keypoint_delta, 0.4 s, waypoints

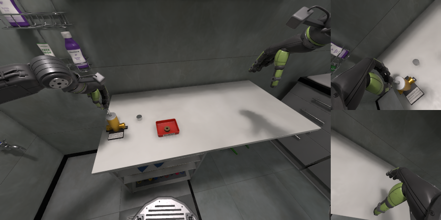R 354 188 378, 0 100 0, -2 0 100, 96, tips 15 -12 123, 21 106 124, 4 106 125, -13 107 122, -28 104 102. L -275 321 375, 0 100 0, 1 0 -100, 17, tips 15 -28 124, 23 -61 125, 6 -59 124, -10 -43 56, -22 -42 51. Camera 495, 0 69 72, 100 0 0

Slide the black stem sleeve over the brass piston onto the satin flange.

R500500500 L505504494506500516506500485t501493498i499505498m500502499r500500500l500500500
